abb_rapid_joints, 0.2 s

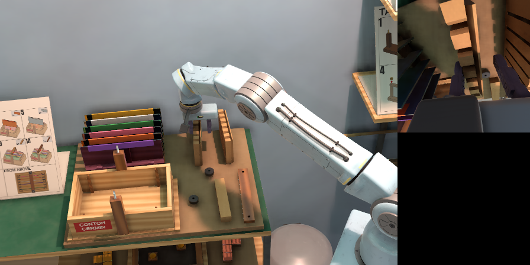R joints 10 66 -20 53 -1 75 13, 714 -213 108, 0 0 -100, -88 -48 0, 44. Torso joints 588. Base. Camera 40 873 1218, 39 -64 -66, -88 -46 -7
MoveAbsJ [10.4,65.9,-19.6,53.4,-0.6,74.7,12.5], vmax, fine, tool0;
g_MoveTo 44.0;
Set_torso [588.3];
Set_base [0.0,0.0,0.0];

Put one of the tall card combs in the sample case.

MoveAbsJ [10.4,66.1,-19.6,53.0,-0.7,75.0,12.5], vmax, fine, tool0;
g_MoveTo 4.0;
Set_base [0.1,0.0,0.0];
